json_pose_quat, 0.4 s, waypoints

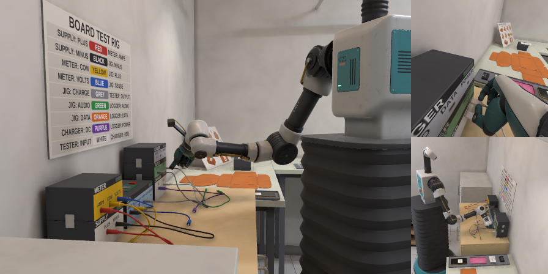R 442 -542 966, 50 -23 -84, -37 -93 4, 2, tips 17 34 106, 18 57 109, 6 45 63, -10 43 56, -22 42 51. Base. Camera 699 767 1198, -29 -95 -8, -96 29 -1
{"arm": {"position": [0.442, -0.542, 0.966], "rotation": [0.072, 0.942, -0.175, 0.276], "gripper": 0.002, "thumb": [0.017, 0.034, 0.106], "index": [0.018, 0.057, 0.109], "middle": [0.006, 0.045, 0.063], "ring": [-0.010, 0.043, 0.056], "little": [-0.022, 0.042, 0.051]}, "base": [0.000, 0.000, 0.000]}

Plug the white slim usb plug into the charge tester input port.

{"arm": {"position": [0.448, -0.544, 0.966], "gripper": 0.000, "thumb": [0.018, 0.044, 0.101], "index": [0.020, 0.047, 0.103]}}
